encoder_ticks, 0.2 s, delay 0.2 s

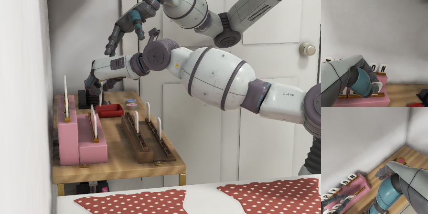R joints 44 44 -29 120 44 -81 107, 676 -154 261, 20 73 -65, 70 -57 -43, 119, tips 21 -14 152, 30 130 154, 6 130 155. L joints 37 26 -29 102 34 -45 56, 761 31 163, 21 -72 -66, -98 -16 -14, 0, tips 21 -47 153, 30 -66 155, 5 -69 154. Torso joints 538. Base. Camera 791 1537 482, -13 -96 -25, -99 14 -1
2552,2543,1722,3418,2549,1124,3268,119,21,-14,152,30,130,154,6,130,155,2469,2340,1720,3209,2437,1535,2687,0,21,-47,153,30,-66,155,5,-69,154,538,0,0,2048

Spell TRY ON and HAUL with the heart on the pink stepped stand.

2551,2544,1723,3418,2550,1124,3267,119,21,-14,152,30,130,154,6,130,155,2485,2332,1707,3136,2460,1591,2644,0,23,-61,148,30,-57,151,6,-66,153,538,0,0,2048
